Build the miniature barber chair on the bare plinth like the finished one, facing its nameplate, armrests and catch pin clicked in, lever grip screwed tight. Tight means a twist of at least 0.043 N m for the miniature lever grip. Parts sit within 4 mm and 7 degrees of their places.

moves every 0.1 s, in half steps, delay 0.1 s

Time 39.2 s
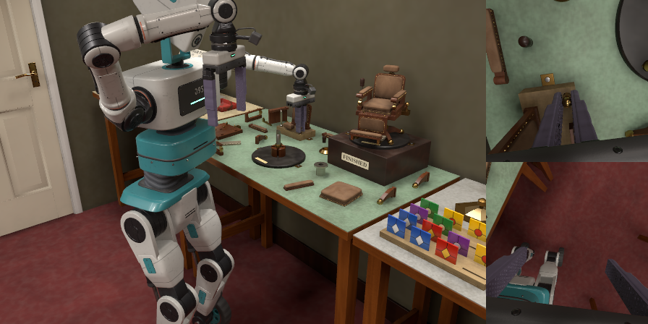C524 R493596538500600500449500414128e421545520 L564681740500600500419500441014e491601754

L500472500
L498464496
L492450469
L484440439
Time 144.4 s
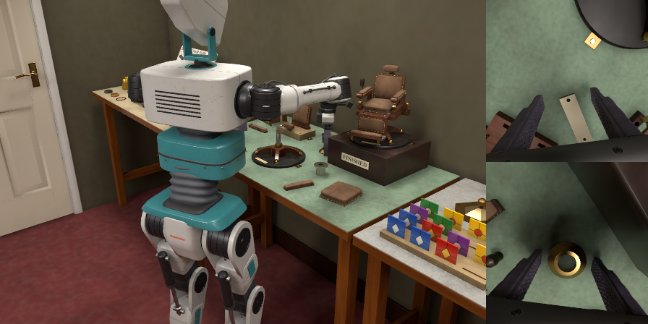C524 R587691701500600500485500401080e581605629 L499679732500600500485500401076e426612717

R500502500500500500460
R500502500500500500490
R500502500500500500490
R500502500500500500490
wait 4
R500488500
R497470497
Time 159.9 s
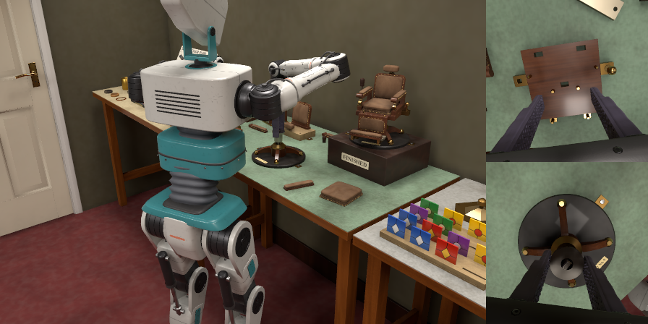C524 R536666690499600500459500409052e579586630 L471675774500600500423500437076e420607718

R501510498
R501510498
R501510498
L500500500
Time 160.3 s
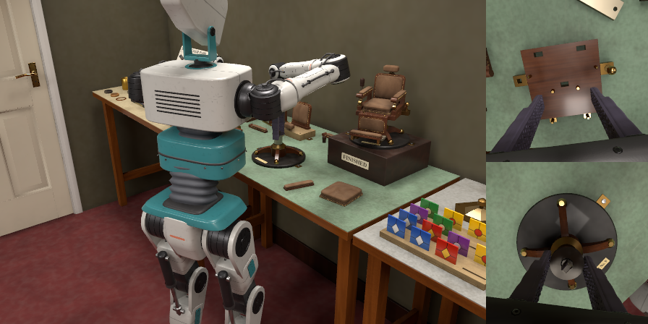C524 R536669690499600500459500409052e580588630 L470675774500600500423500437076e420607718

hold
hold
L503512503
L505524504
L503538503
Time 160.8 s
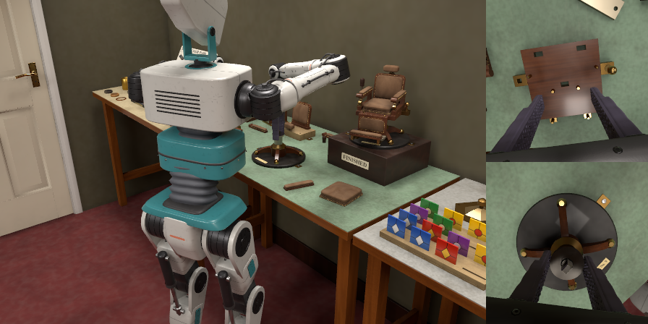C524 R536669690499600500459500409052e579588630 L471676774500600500423500437076e421607718

L502544501
L502538501
L500528500
L500518500
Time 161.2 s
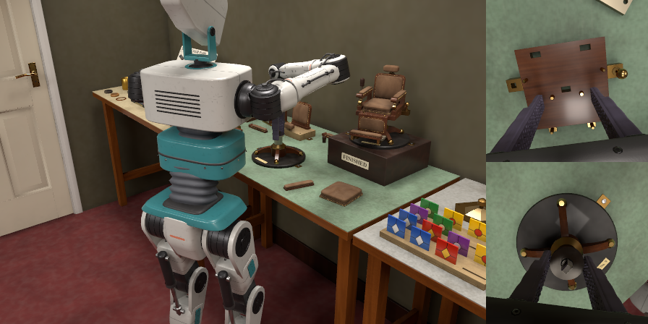C524 R536669690499600500459500409052e579588630 L471684774500600500423500437076e423611717

L500510500
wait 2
R501504498500500500518 L500500500500500500460
L500500500500500500460
L500500500500500500460
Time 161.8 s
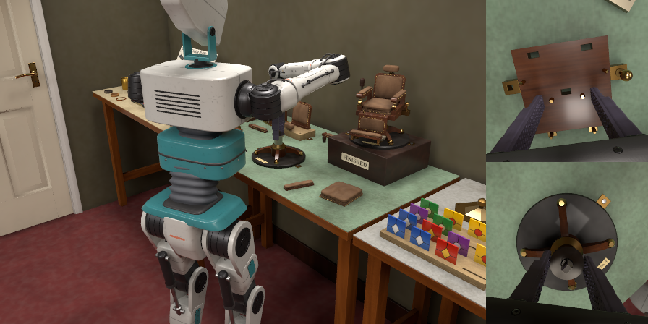C524 R536669690499600500459500409052e579588630 L471687774500600500422500437076e423612717

hold
L500500500500500500460
L500500500500500500490
L500500500500500500490
L500500500500500500490
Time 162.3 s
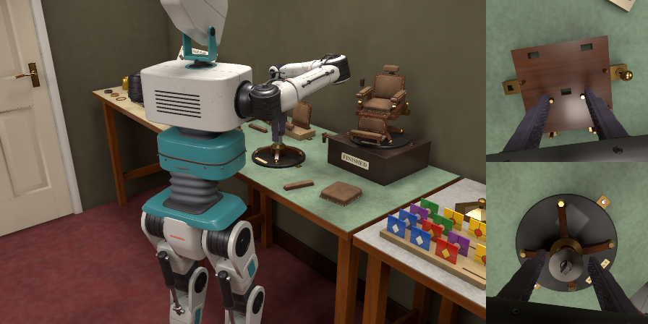C524 R536669690499600500459500409070e580588630 L471687774500600500422500437057e423612717

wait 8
R500490500 L500484500
R500478500 L504468495500498500500
R500466500 L520444475500488500500e486470507
R503456497500502500497 L538432451500474500500
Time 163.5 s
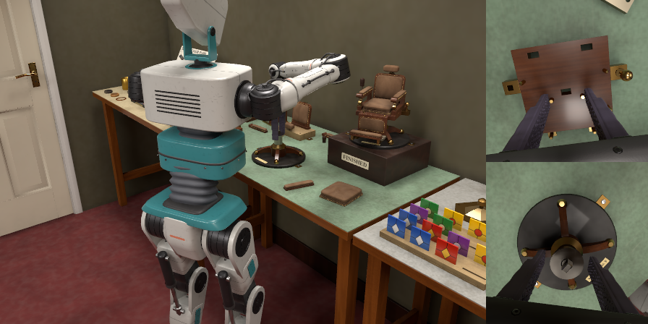C524 R536667690499600500459500409070e580587629 L471684774500600500423500436057e422611717

R518438492500512500500 L549438434499466502500
R537424485500524500500 L557454425497462500500
R562436474500538500500e525464450 L561462421498460499500
R583460463498552499477 L560462419498460499500
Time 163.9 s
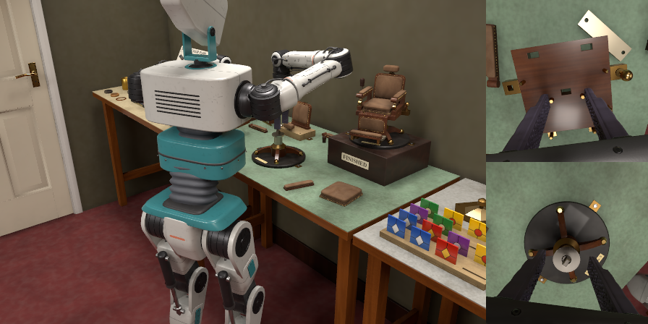C524 R540654689499600501451500413067e581581625 L481672761499600500440500420057e420606718

R591476460498560499500 L560462419498460499500
R595482461499560502490 L561464421497460500500e531486498
R595484461499560502500 L560464422497460500500e535486496
R594482460498560499500 L558464421498460499500e538486496
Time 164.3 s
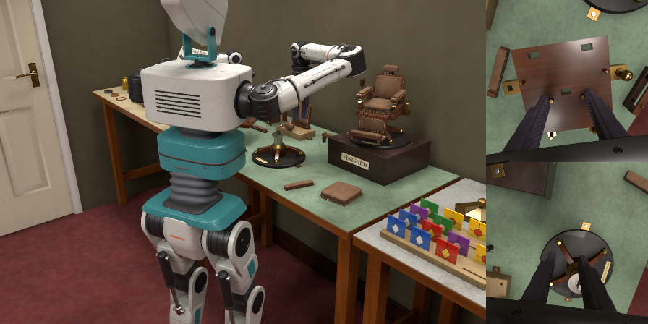C524 R559647680499600501419500441036e589578610 L494664743499600500467500406057e424604718

R594482460498560499500 L560464419500458500500e543484493
R589484461498560499500 L558466421499458502500e552488489
R574488469498548499500 L561466421498460499500e553488488
R554490478498534499500 L561466421498460499500e556486485
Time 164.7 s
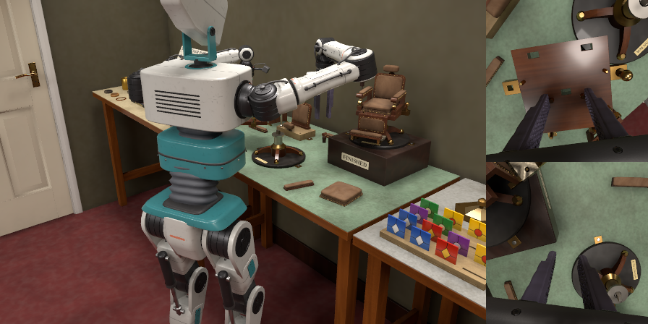C524 R580643671499600500401499483036e593579597 L507656726499600500498500400057e434601716

R526494488498518499500 L560470419498458499500e560486480
R508498497 L561476418498458499500e561486476
L561482418500458500500e562486472
L561488421500458500500
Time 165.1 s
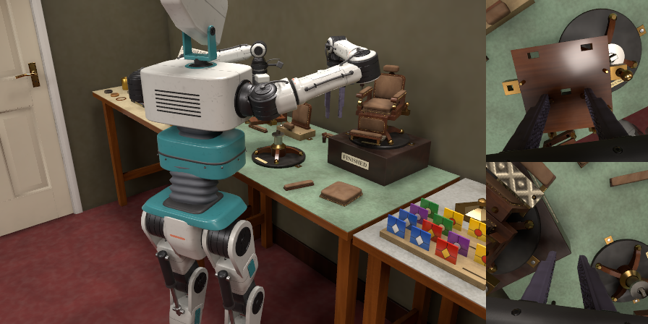C524 R587642668499600500400499500036e594579594 L520650708499600500529500404057e447598711

L560506422498460499500
L553526430498464499500
L532528457498478499500
L510522485
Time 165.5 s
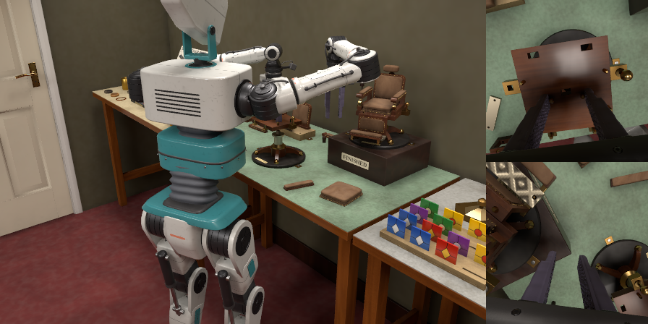C524 R587642668500600499400500499036e594578594 L533652691499600500556500417057e461598704

hold
L497502503
hold
hold
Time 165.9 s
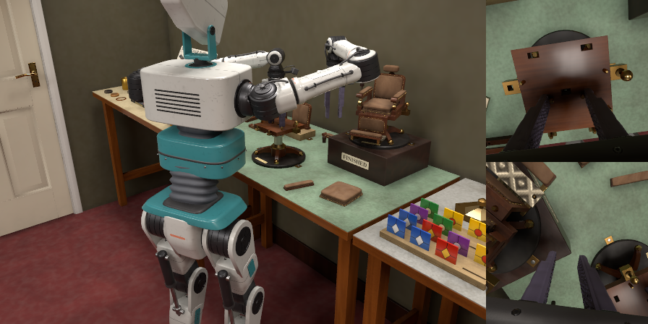C524 R587642668500600499400500499036e594578594 L534655689500600499559500419057e461600703

L500498500
L500502500503500500500
L497506500
L497508500501500498500
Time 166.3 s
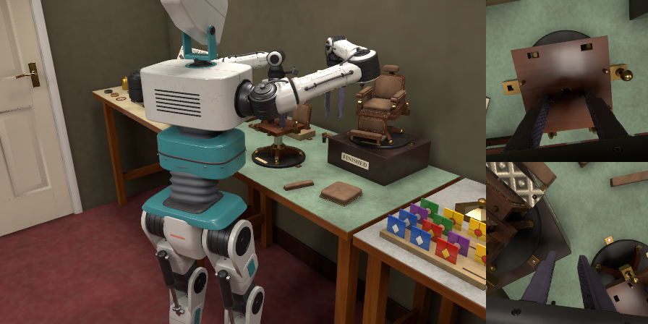C524 R587642668500600499400500499036e594578594 L534656689499600500559501419057e461600703

L499508502
L500506500
L500506500
L500508500
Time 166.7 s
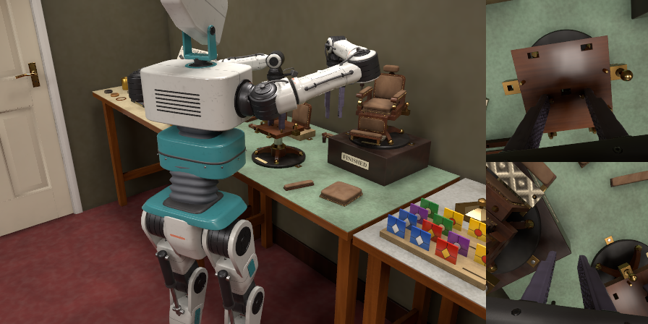C524 R587642668500600499400500499036e594578594 L534658689500600500559500419057e461601703

L500508500
L500508500
L500508500
L500508500
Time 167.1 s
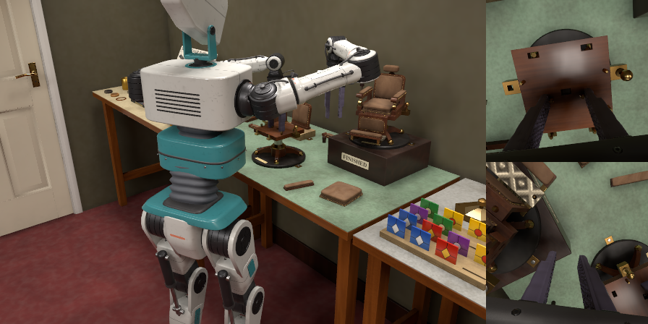C524 R587642668500600499400500499036e594578594 L534660689500600500559500419057e461602703

L500506500
hold
hold
L500504500500500500519
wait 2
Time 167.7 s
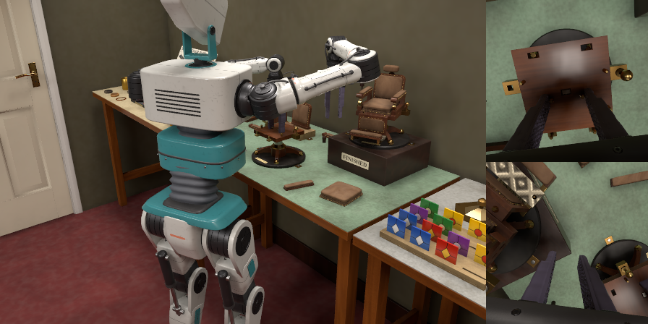C524 R587642668500600500400500499036e594578594 L534661689500600501559501419057e461603703

hold
hold
hold
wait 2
L500492500
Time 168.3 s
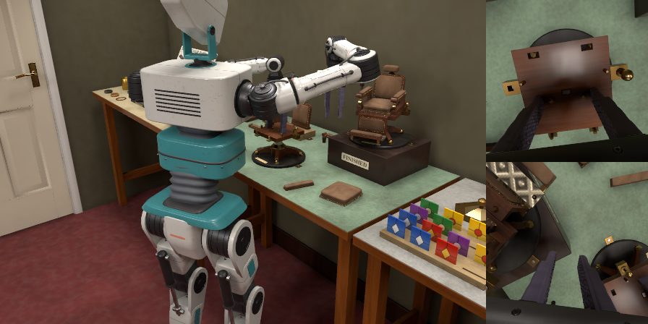C524 R587642668500600499400500499036e594578594 L534661689500600501559501419076e461603703

L500480500
L501470498
L501464498e503474500
L500460500
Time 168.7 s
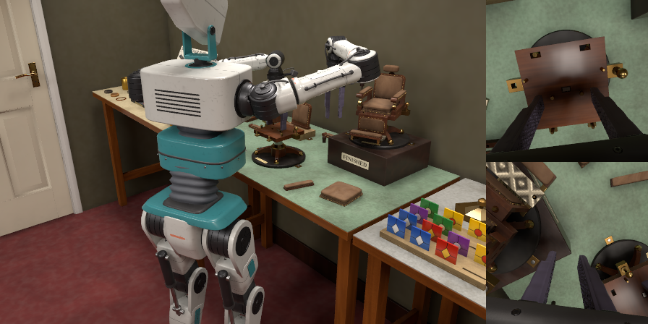C524 R587642668500600499400500499036e594578594 L534656689500600500559500419076e461602703

L500460500
L498476499
hold
L500500500
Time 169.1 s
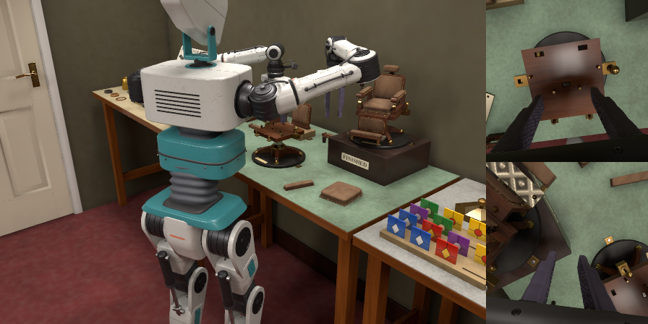C524 R587642668500600500400500499036e594578594 L534650689500600501559501419076e461597703

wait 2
B500500504
B500500512
B500500522
R499500502 L499500502 B500500530
